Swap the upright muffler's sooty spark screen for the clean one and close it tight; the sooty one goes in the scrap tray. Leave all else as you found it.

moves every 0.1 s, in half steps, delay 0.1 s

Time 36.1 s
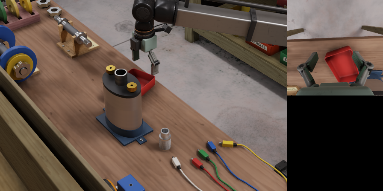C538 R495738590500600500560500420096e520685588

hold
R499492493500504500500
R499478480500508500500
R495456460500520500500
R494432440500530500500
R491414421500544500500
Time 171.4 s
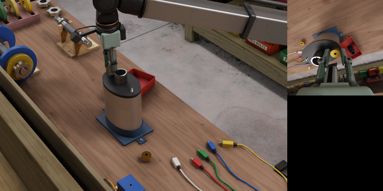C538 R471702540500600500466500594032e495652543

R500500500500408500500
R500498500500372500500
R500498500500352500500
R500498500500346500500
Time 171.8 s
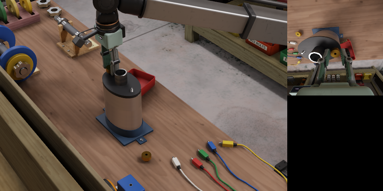C538 R471702540500600500442500582032e495652543

R500500500500344500500
R500500500500344500500
R500500500500344500500
R500500500500342500500
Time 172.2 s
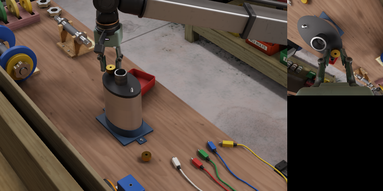C538 R471702540500600500400500505032e495651543

R500500500500342500500
R500500500500342500500
R500500500500342500500
R500500500500342500500
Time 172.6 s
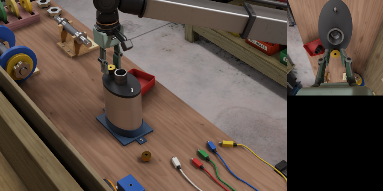C538 R471702540500600500430500429032e495651543

R500500500500342500500
R500500500500344500500
R500500500500344500500
R500500500500344500500
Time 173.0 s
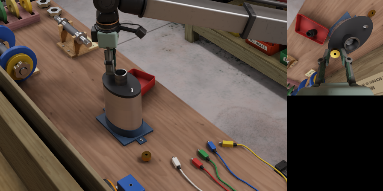C538 R471702540500600500506500400032e495651544

R500500500500342500500
R500500500500342500500
R500500500500342500500
R500500500500342500500
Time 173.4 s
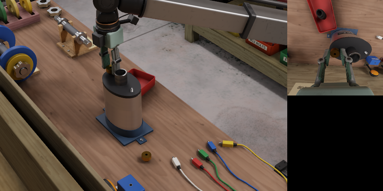C538 R471702540500600500578500437032e495651544

R500500500501342502500
R500500500501342502500
R500498500500342500500
R500498500500344500500
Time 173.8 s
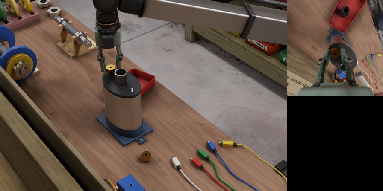C538 R471702540500600500600500505032e495651544

R500498500500344500500
R500500500500344500500
R500500500500350500500
R500500500500388500500
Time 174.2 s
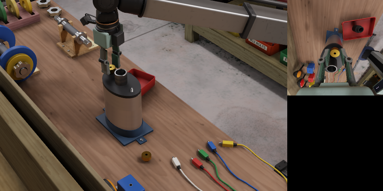C538 R471701540500600500555500583032e495651544

R500500500500434500500
hold
hold
hold
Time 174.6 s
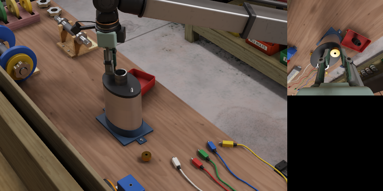C538 R471701540500600500510500599032e495651543

hold
R500500500500500500491
hold
R498500501
hold
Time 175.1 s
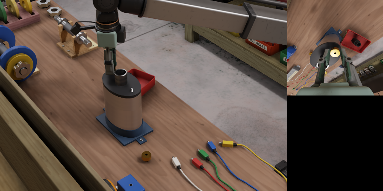C538 R471701540500600500509500600029e495651543

R498500501500508500500
R498500501500546500500
R498500501500592500500
R500500500500628500500
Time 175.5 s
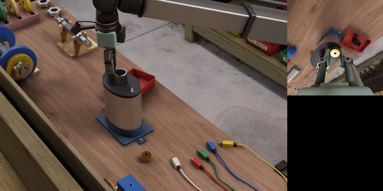C538 R471701540500600500514500599027e495651543

R500502500500646500500
R500502500500654500500
R498502501500656500500
R498502501500658500500
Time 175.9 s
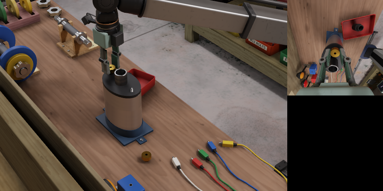C538 R471701540500600500568500573027e495651544

R498502501500658500500
R498502501500658500500
R500502500500656500500
R501502502500656500500
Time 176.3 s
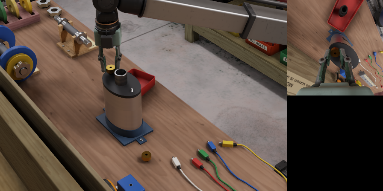C538 R471701540500600500600500499027e495651544

R501502502500658500500
R501502502500658500500
R501502502500658500500
R501502502500658500500
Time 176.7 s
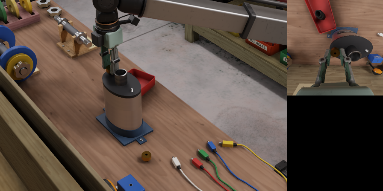C538 R471702540500600500558500419027e495651544

R501502502500658500500
R501502502500658500500
R500502500499656498500
R500502500499656498500
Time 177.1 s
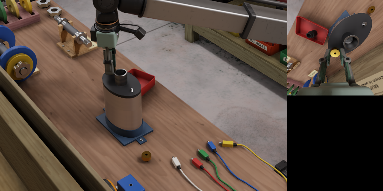C538 R471702540500600500478500402027e495651544

R502502499499658498500
R502502499500658500500
R500502500500658500500
R500502500500658500500
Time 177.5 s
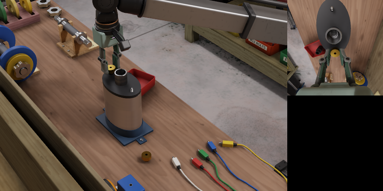C538 R471702541500600500413500450027e495651544

R500502500500658500500
R500502500500658500500
R500502500500656500500
R500502500500656500500
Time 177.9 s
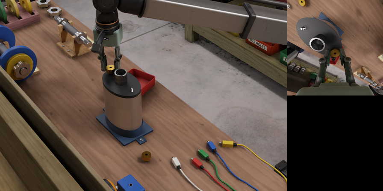C538 R471702541500600500405500531027e495651544

R499502498500650500500
R499502498500612500500
hold
hold
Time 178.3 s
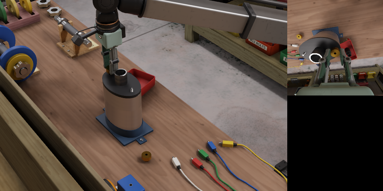C538 R471702540500600500455500589027e495651544

R500502500500510500500
hold
hold
hold
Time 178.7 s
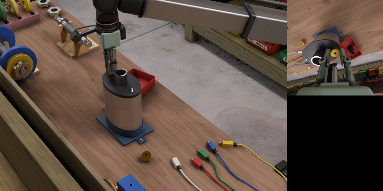C538 R471702540500600500466500594027e495651543

R500502500500500500510
R500502500500500500505
hold
hold
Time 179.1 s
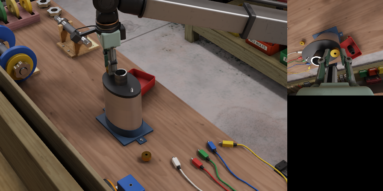C538 R471702540500600500466500594031e495652543

R500498500500492500500
R500498500500454500500
R500500500500408500500
R500500500500372500500
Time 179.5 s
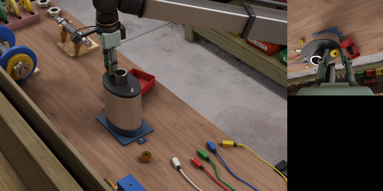C538 R471702540500600500456500590032e495652543

R500500500500354500500
R500500500500346500500
R500500500500344500500
R500500500500342500500
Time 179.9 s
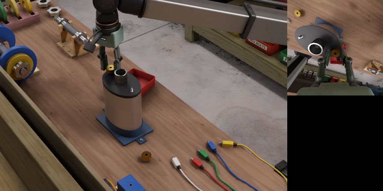C538 R471702540500600500406500535032e495652543

R500500500500342500500
R500500500500342500500
R500500500500342500500
R500500500500344500500
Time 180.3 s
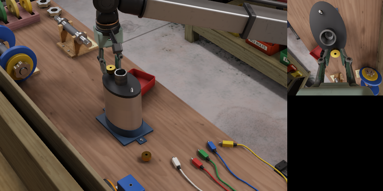C538 R471702540500600500411500454032e495652543

R500500500500344500500
R500500500500344500500
R500500500500342500500
R500500500500342500500
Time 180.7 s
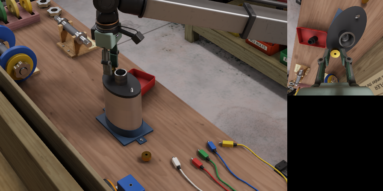C538 R471702540500600500474500403032e495652544

R500500500500342500500
R500500500500342500500
R500500500500342500500
R500500500500342500500
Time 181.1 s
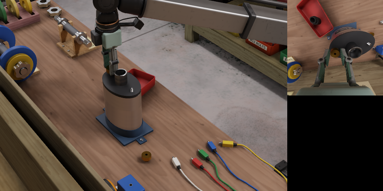C538 R471702540500600500545500411032e495652544

R500500500500344500500
R500500500500344500500
R500500500500344500500
R500500500500342500500
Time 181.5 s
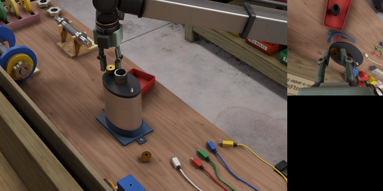C538 R471702540500600500596500474032e495652544

R500500500500342500500
R500500500500342500500
R500500500500342500500
R500500500500342500500
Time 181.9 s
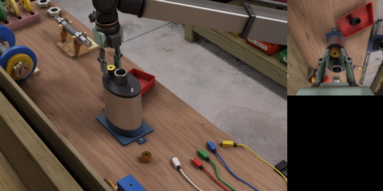C538 R471702540501600500578500563032e495652544

R500500500498350501500
R500500500498390501500
R500500500498434501500
hold
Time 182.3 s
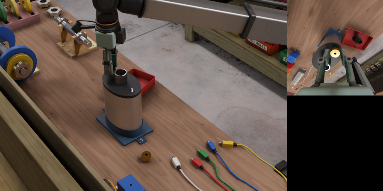C538 R471702540500600500517500599032e495652544

hold
hold
hold
R500500500500500500491
hold
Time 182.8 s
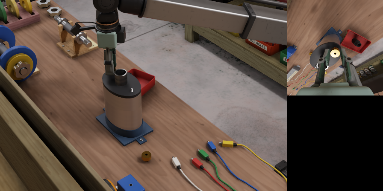C538 R471702540500600500509500600032e495652544

hold
hold
R498500501500508500500
R498500501500546500500
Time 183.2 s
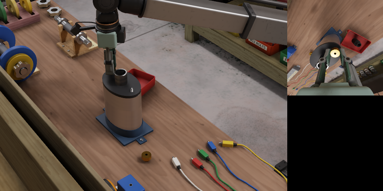C538 R471702540500600500509500600027e495652544

R498500501500592500500
R498500501502630499500
R500500500502648499500
R500500500500654500500
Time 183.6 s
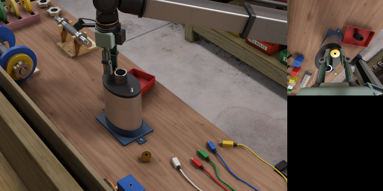C538 R471702540500600500543500590027e495652544

R500500500500656500500
R500500500500656500500
R498500501500658500500
R498500501500658500500
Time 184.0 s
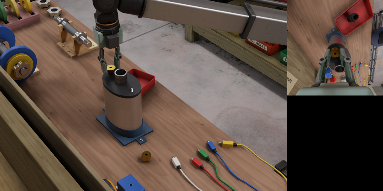C538 R471702540500600500595500530027e495652544

R498500501500658500500
R500500500500658500500
R500500500500658500500
R500500500500658500500
